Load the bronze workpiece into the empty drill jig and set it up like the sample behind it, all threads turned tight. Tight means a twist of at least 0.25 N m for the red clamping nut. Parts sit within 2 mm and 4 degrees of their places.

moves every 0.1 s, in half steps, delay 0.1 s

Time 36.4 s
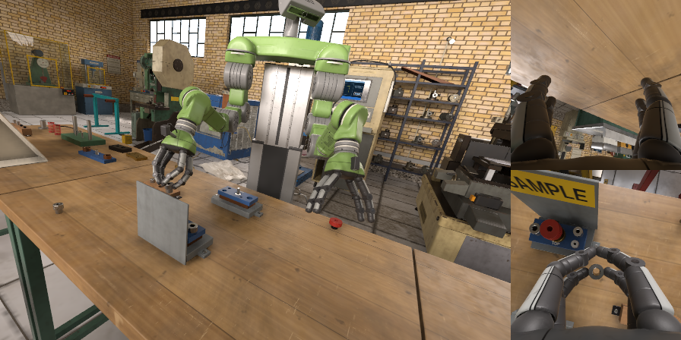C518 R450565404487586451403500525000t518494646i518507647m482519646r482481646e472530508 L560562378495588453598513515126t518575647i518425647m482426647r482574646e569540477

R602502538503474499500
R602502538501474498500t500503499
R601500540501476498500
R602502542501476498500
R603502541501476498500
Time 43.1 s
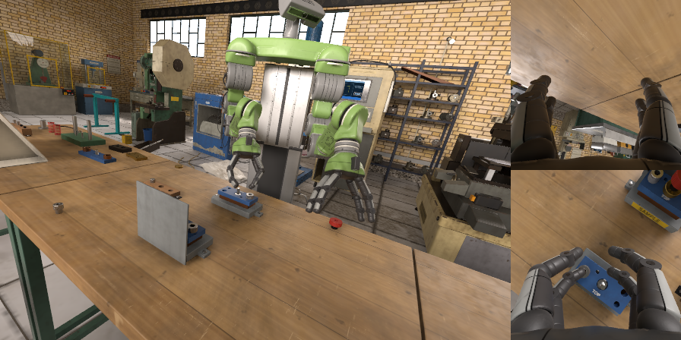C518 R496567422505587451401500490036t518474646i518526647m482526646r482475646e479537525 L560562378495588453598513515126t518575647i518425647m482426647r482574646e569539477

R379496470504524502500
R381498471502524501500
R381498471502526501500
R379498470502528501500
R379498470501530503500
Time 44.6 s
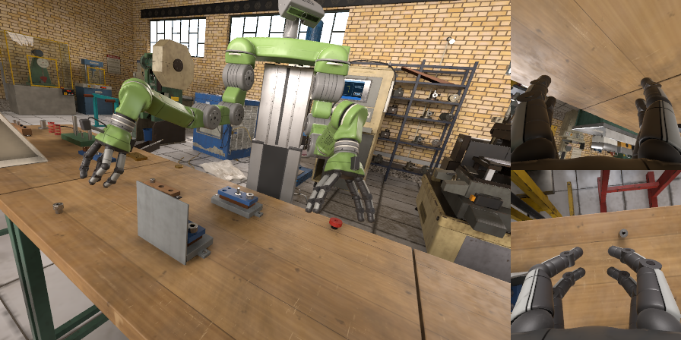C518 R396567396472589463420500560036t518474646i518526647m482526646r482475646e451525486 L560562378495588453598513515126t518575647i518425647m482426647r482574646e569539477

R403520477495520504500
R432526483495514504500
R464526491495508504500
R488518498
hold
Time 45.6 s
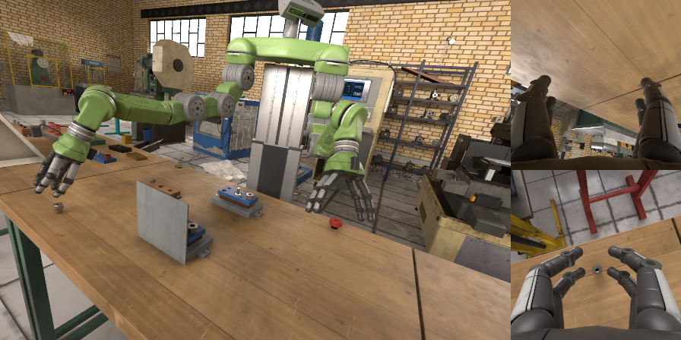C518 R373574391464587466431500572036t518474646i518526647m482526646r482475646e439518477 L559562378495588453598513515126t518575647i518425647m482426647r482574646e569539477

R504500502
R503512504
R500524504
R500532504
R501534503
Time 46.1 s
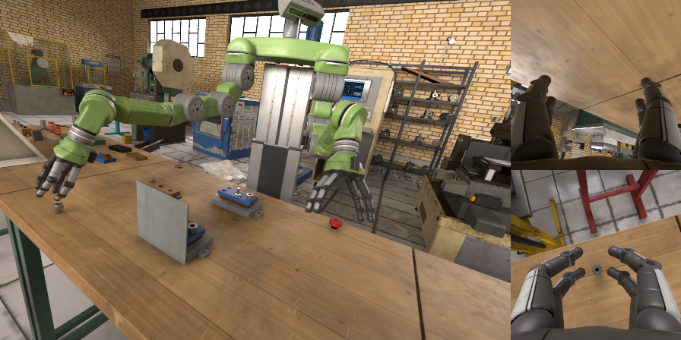C518 R373578391464587466431500572036t518474646i518526647m482526646r482475646e438519477 L560561378495588453598513515126t518575647i518425647m482426647r482574646e569539477

R501528503
R502518501
R504508502
hold
R503498504
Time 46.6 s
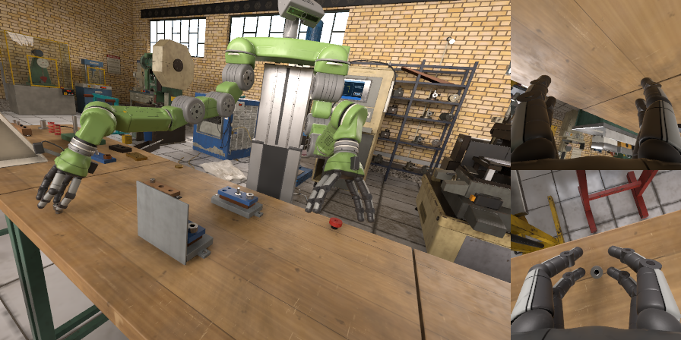C518 R373584391464587466431500572036t518474646i518526647m482526646r482475646e438521476 L559562378495588453598513515126t518575647i518425647m482426647r482574646e569539477

hold
hold
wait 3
R504496502
hold
hold
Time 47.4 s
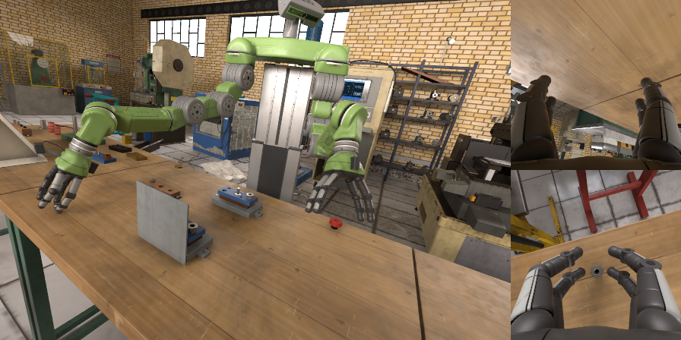C518 R373584391464587466431500572036t518474646i518526647m482526646r482475646e439521477 L559562378495588453598513515126t518575647i518425647m482426647r482574646e569539477

hold
R501500503t500504500i500495500m500495500r500505500
R500502504
Rt500504500i500495500m500495500
R503500504t500504500i500495500m500495500r500505500
Rt500504500i500495500m500495500r500505500
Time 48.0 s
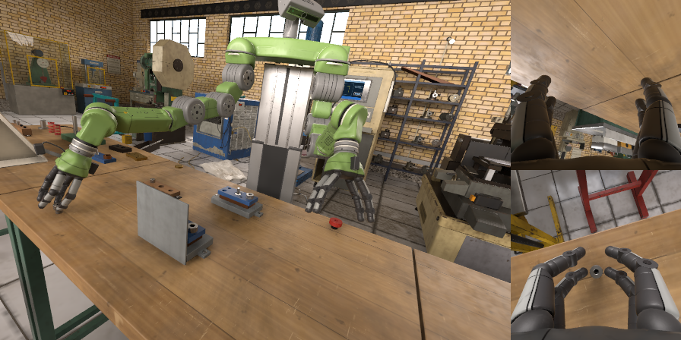C518 R373584391464587466431500572026t518478646i518521647m482521646r482479646e438521477 L559562378495588453598513515126t518575647i518425647m482426647r482574646e569539477

Rt500504500i500495500m500495500
Rt500504500i500495500m500495500r500505500
Rt500504501i500495500m500500499r500501500
Rt500504501i500495500m500501500r500500499
Rt500504501i500494500r500500499
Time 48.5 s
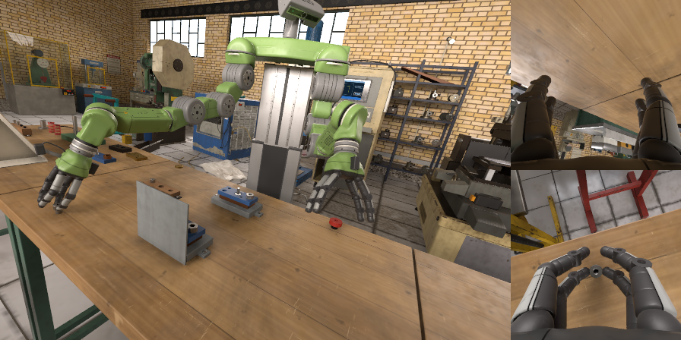C518 R373585391464587466431500572011t518485647i518513647m482518647r482483647e438521477 L559562378495588453598513515126t518575647i518425647m482426647r482574646e569539477

Rt500506500i500494500
Rt500506500i500494500
Rt500506500i500494500r500499501
Rt500502499i500498499m500497499r500501500
Rt500505497i500493496m500491497r500508498
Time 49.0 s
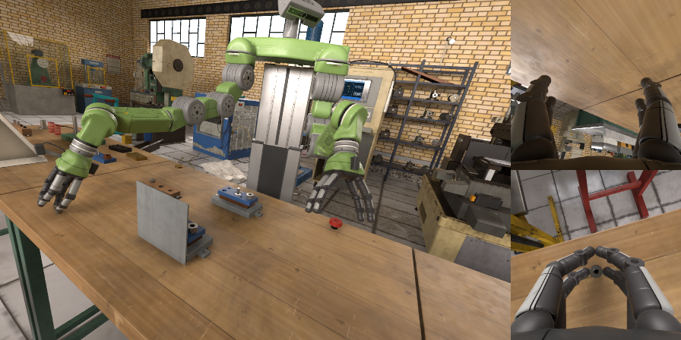C518 R373585391464587466431500572000t518492647i518506647m482518647r482482647e438521477 L559562378495588453598513515126t518575647i518425647m482426647r482574646e569539477

Rt500507497i500490496m500488497r500511497
Rt500504498i500494498m500493498r500506498
hold
Rm500494498r500506498
Rt500504499
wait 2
R502484501t500503498i500495498
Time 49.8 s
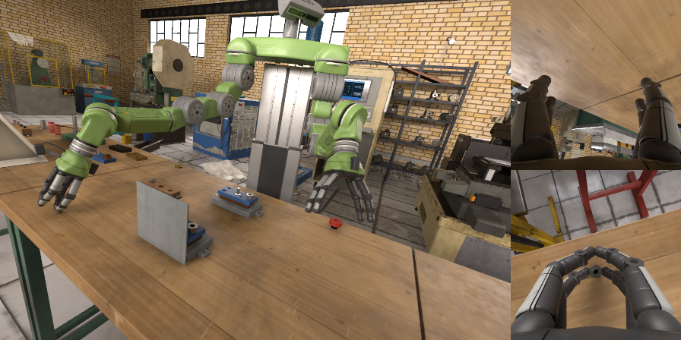C518 R373585391464587466431500572000t518493647i518505647m482516647r482483647e438521477 L559562378495588453598513515126t518575647i518425647m482426647r482574646e569539477

R502466501
R504440505i500496498
R513424509
R542430519500502500500
R572448531
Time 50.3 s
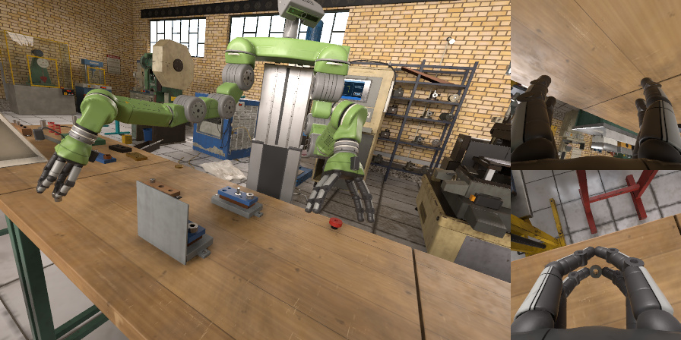C518 R374573392464587465431500572000t518493646i518505646m482516647r482483647e440520478 L559562378495588453598513515126t518575647i518425647m482426647r482574646e569539477

R589468538500502500500
R595482539502504501500
R597492540503504499500t500503499
R597498540
R596500541501502498500
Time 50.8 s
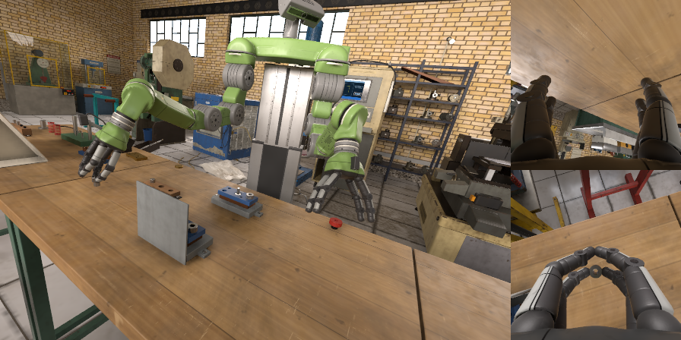C518 R397565401462586465432500574000t518493646i518505646m482516647r482483647e455529490 L560561379495588453598513515126t518575647i518425647m482426647r482574646e569539477

R596500541
R598500542503504499500
R599500541
R597502540
R596502541501504498500t500502498
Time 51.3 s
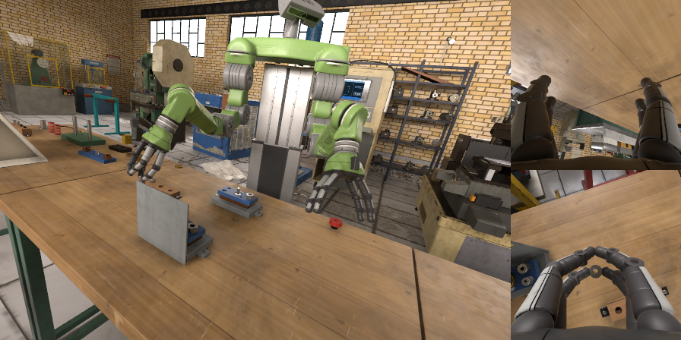C518 R423564412462586466434500575000t518493646i518505646m482516647r482483647e468535503 L560562378495588453598513515126t518575647i518425647m482426647r482574646e569539477

R596502541
R597502540i500497498
R597502540503502499500t500503499
R596502541
R596504541501502498500
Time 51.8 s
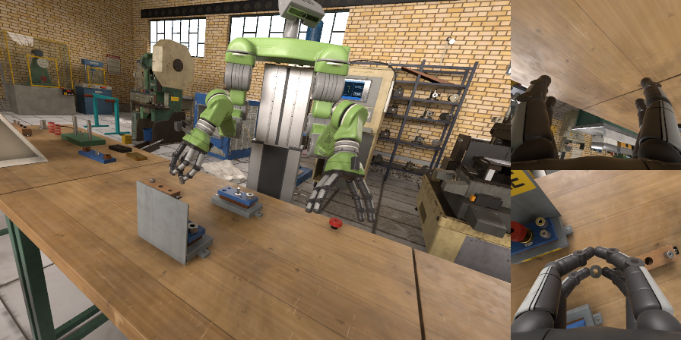C518 R450565423461586467436500576000t518492646i518505646m482516647r482483647e477538516 L560562378495588453598513515126t518575647i518425647m482426647r482574646e569539477

R596506541501504498500
R592510539
R585514536
R564520528
R540524519
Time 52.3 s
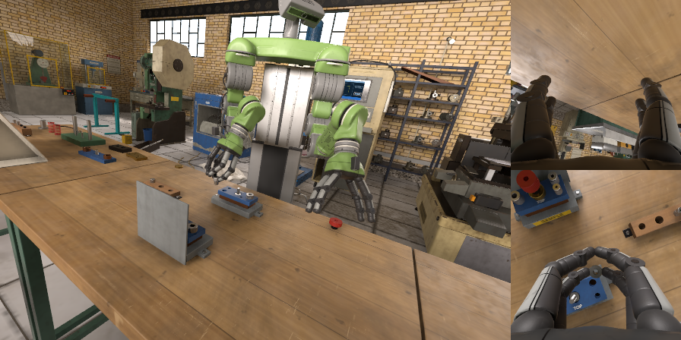C518 R477567434461586468437501578000t518493646i518506646m482516647r482483647e481538525 L560562378495588453598513515126t518575647i518425647m482426647r482574646e569539477

R518518510
R504510505
R499506502
hold
hold
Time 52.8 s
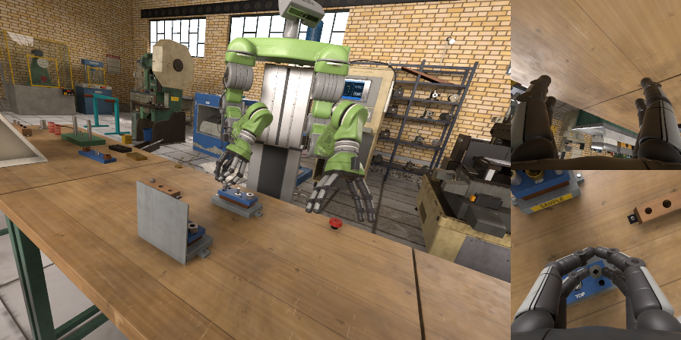C518 R480571435461587468437500578000t518493646i518506646m482516647r482483647e481539525 L560562378495588453598513515126t518575647i518425647m482426647r482574646e569539477

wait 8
R498500504
hold
Rt500502499
hold
hold
hold
R499500502
hold
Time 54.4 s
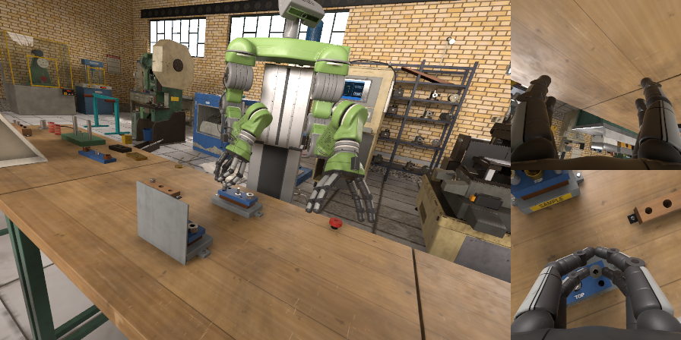C518 R480571436461587468437500578000t518492646i518506646m482516647r482483647e481540525 L560562378495588453598513515126t518575647i518425647m482426647r482574646e569539477

hold
R499502502
R499506502
R499508502
R501506503
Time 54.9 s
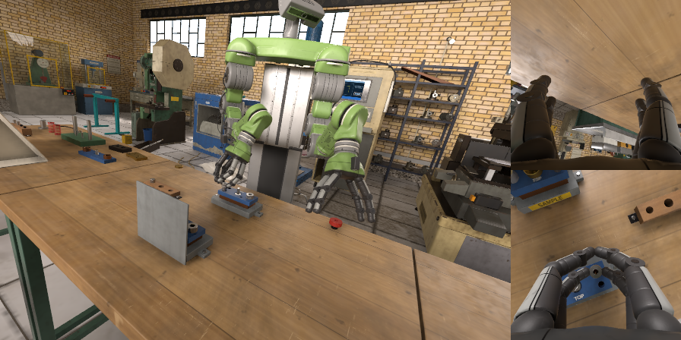C518 R480573435461587468437500578000t518492646i518506646m482516647r482483647e481540525 L560562378495588453598513515126t518575647i518425647m482426647r482574646e569539477

R501504503
hold
hold
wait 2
R499504502
R499508502
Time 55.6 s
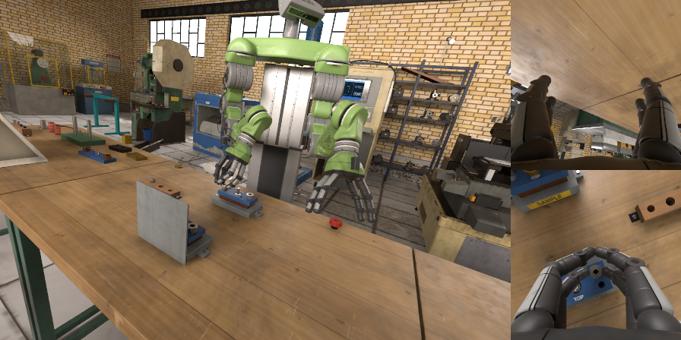C518 R480574435461587468437500578000t518492646i518506646m482516647r482483647e480541526 L560562378495588453598513515126t518575647i518425647m482426647r482574646e569539477

R499508502
R501508503r500506498
Rt500498500i500502500m500497499r500503499
R499500502t500489501i500512501m500503500r500498500
Rt500484501i500518501m500507500r500494500
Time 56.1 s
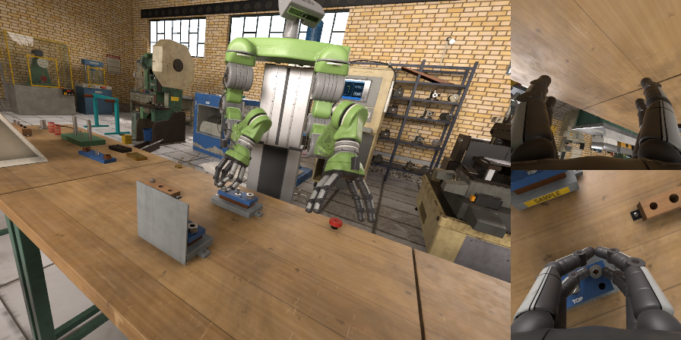C518 R480576435461587468437500578003t518489646i518508646m482517647r482482647e480541526 L560562378495588453598513515126t518575647i518425647m482426647r482574646e569539477

Rt500486501i500517501m500507500r500494500
Ri500510500r500495500
Rt500498500
Ri500501500r500499500
hold
Rt500501500i500499500
hold
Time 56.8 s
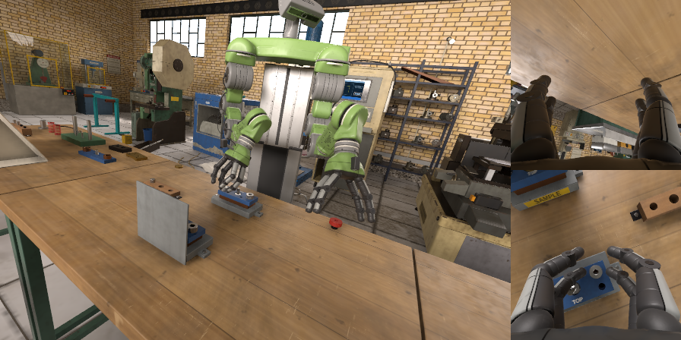C518 R480576435461587468437500578031t518477647i518524647m482524647r482476647e480541526 L560562378495588453598513515126t518575647i518425647m482426647r482574646e569539477

hold
R501488503
R501476503
R499466502
R499460502
R499462502
R501470503
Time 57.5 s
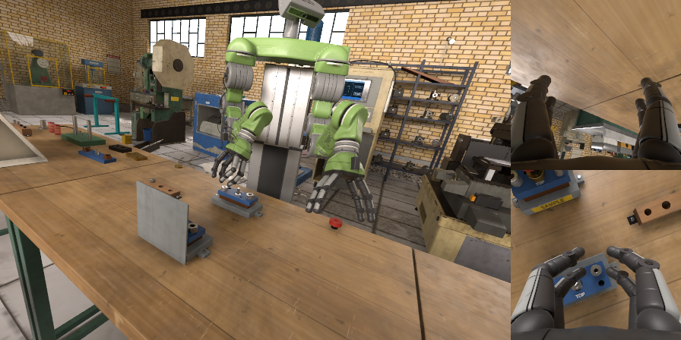C518 R480568435461587468437500578031t518477647i518524647m482524647r482476647e481538525 L560562378495588453598513515126t518575647i518425647m482426647r482574646e569539477

R499484502
hold
hold
B499502500
B496509500
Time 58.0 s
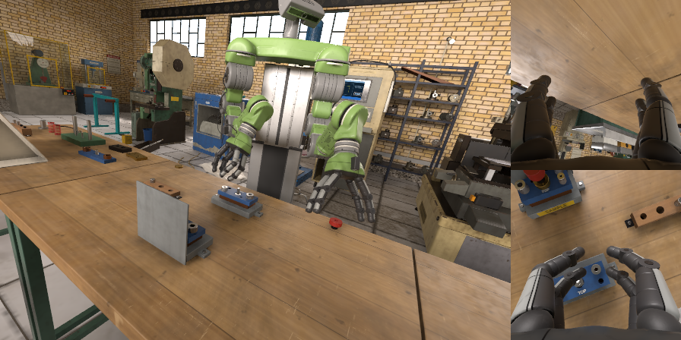C518 R480565435461587468437500578031t518477647i518524647m482524647r482476647e481537524 L560562378495588453598513515126t518575647i518425647m482426647r482574646e569539477

R503498504 B492520500
B487530500
B483538500
B480545500
B478552500
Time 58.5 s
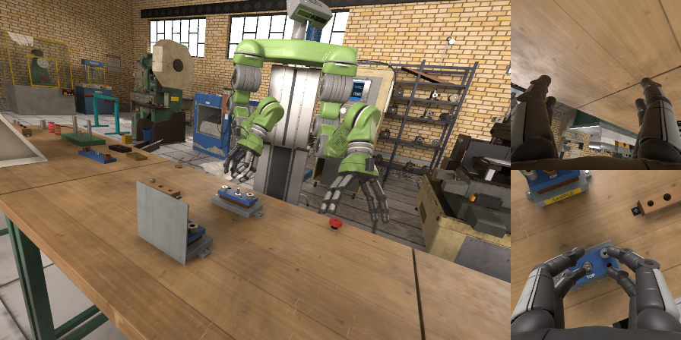C518 R493565437462587468437500578031t518477647i518524647m482524647r482476647e494537526 L572562380496588453598513515126t518575647i518425647m482426647r482574646e583539479

B476556500
B475558500
B475557500
B476556500
B478553500
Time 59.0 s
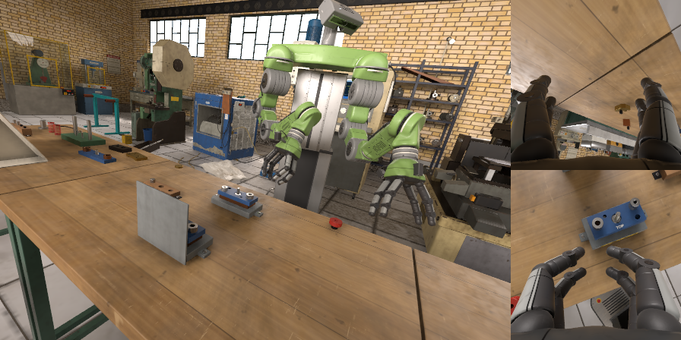C518 R526565441461587468437500578031t518477647i518524647m482524647r482476647e527537530 L606562384495588453598513515126t518575647i518425647m482426647r482574646e616539483

B479549500
B482541501
B486534501
B490524500
B493514499
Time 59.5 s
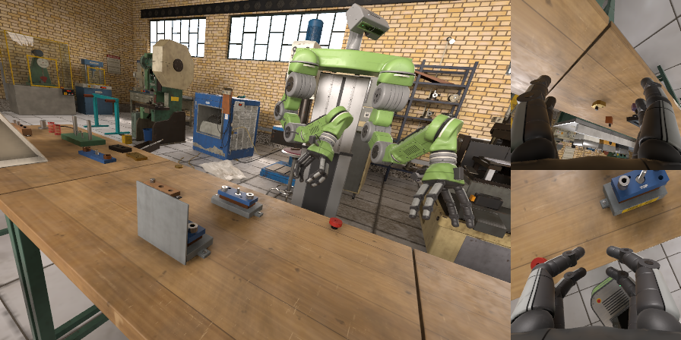C518 R554565445461586468437500578031t518477647i518524647m482524647r482476647e554537533 L634562388495588453598513515126t518575647i518425647m482426647r482574646e643539486

hold
hold
hold
hold
hold
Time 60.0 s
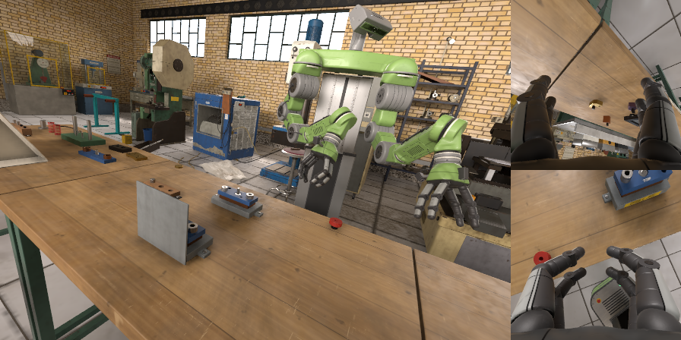C518 R556565445461587468437500578031t518477647i518524647m482524647r482476647e558537534 L636561388496588453598513515126t518575647i518425647m482426647r482574646e646539487

hold
hold
hold
hold
R475500504
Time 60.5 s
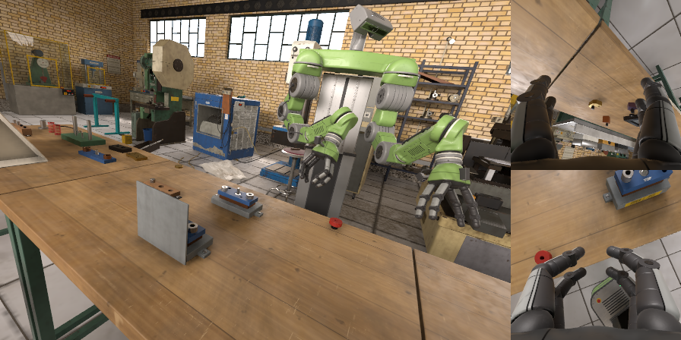C518 R557565445461587468437500578031t518477647i518524647m482524647r482476647e558537534 L637562388495588453598513515126t518575647i518425647m482426647r482574646e647539487

R450498504500502500500e492516507 Le500498500
R419498506e489520508 Le500496500
R393498507500504500500
R379500509500504500500
R373500508499504502500
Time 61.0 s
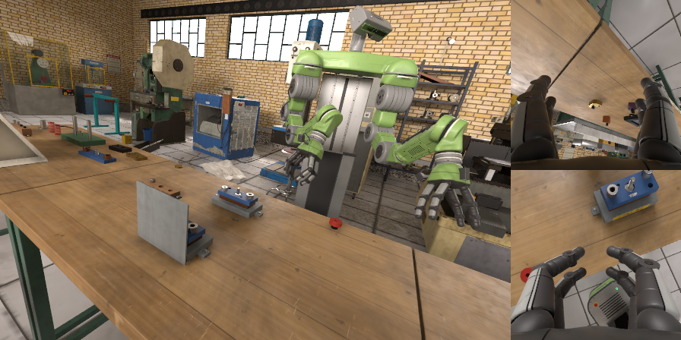C518 R537565446461587469439500579031t518477647i518524647m482524647r482476647e555540537 L637561388495588453598513515126t518575647i518425647m482426647r482574646e647539487

R373498508499504502500
R374498508499504502500
R373498508499506502500
R373498508499506502500
R373498508499506502500
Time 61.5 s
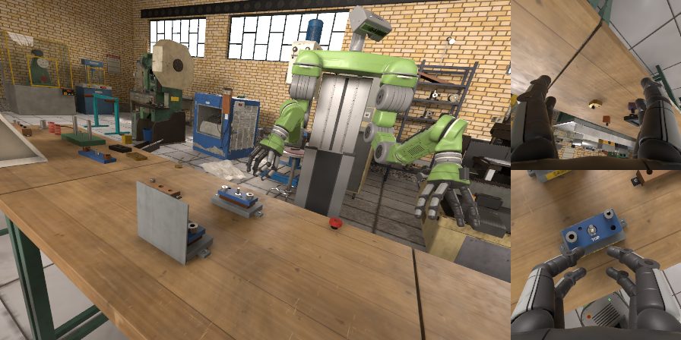C518 R505565447460587471442501581031t518477647i518524647m482524647r482476647e551541533 L637562388495588453598513515126t518575647i518425647m482426647r482574646e647539487

R374498508
R374498508501504503500
R373498508501506503500
R374498506499506502500
R374498506499506502500
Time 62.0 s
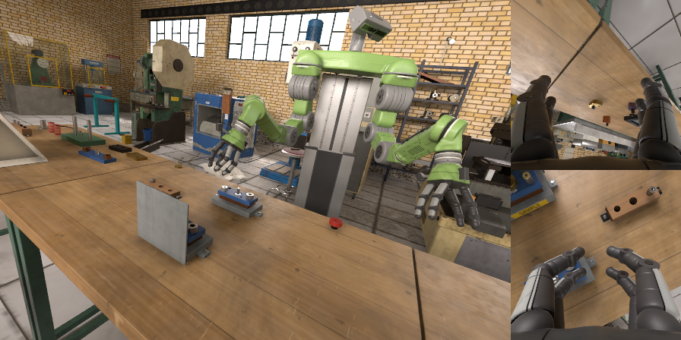C518 R470565449459587473445500584031t518477647i518524647m482524647r482476647e539539523 L637562388495588453598513515126t518575647i518425647m482426647r482574646e647539487

R374496508499504502500
R374496508499504502500
R375500507499504502500
R378504506498504504500
R382512506498504504500
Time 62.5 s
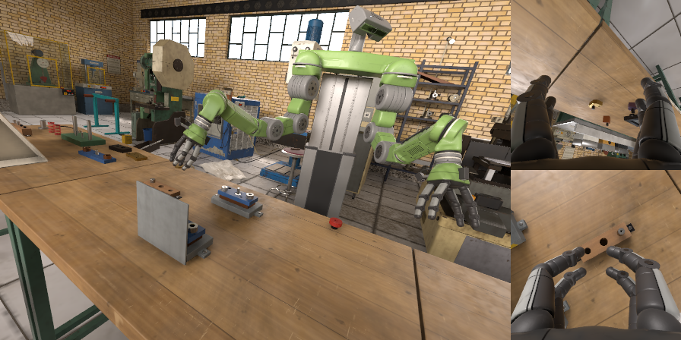C518 R435566450458587475449500586031t518477647i518524647m482524647r482476647e518532514 L637561388495588453598513515126t518575647i518425647m482426647r482574646e647539487

R394520506499504502500
R429526504
R462526502498502504500
R488516500
R500502500
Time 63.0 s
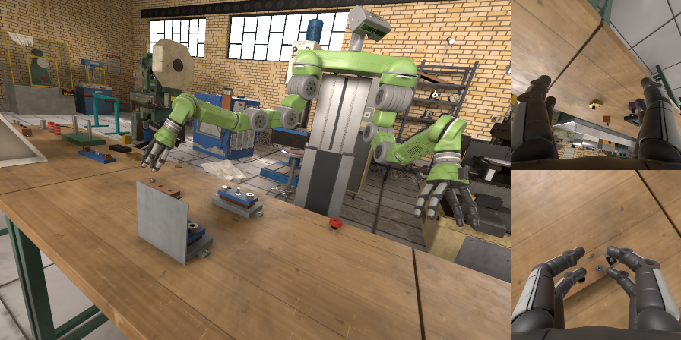C518 R410573451457587476452500588031t518477647i518524647m482524647r482476647e502525509 L636561388496588453598513515126t518575647i518425647m482426647r482574646e647539487

hold
hold
hold
hold
hold
R504496500
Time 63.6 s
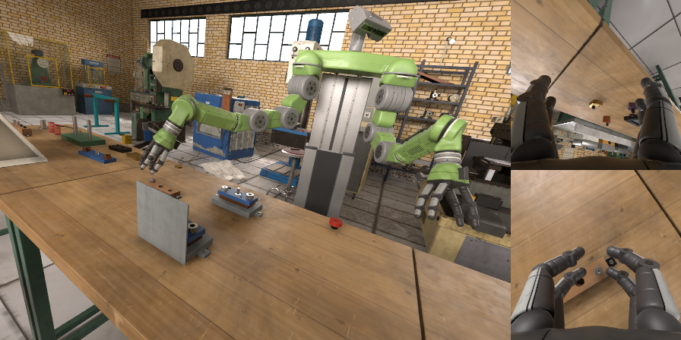C518 R410573451456587476452500588031t518477647i518524647m482524647r482476647e502525509 L636561388496588453598513515126t518575647i518425647m482426647r482574646e647539487

hold
R504496500
hold
hold
hold
R503510506e501494503 Le500488504
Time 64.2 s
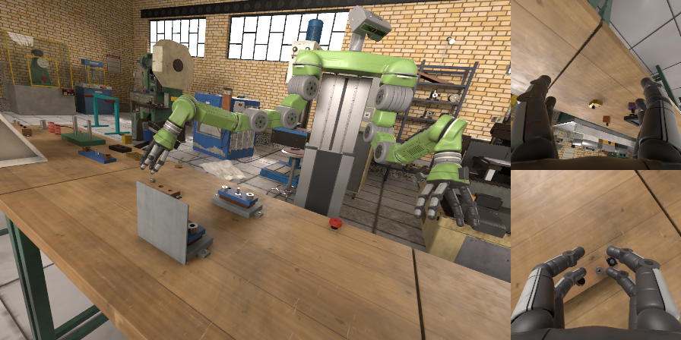C518 R410573451456587476452500588031t518477647i518524647m482524647r482476647e502525509 L636561388496588453598513515126t518575647i518425647m482426647r482574646e647539487

R503524511
R501532510
R502536508
R503528504
R504518502
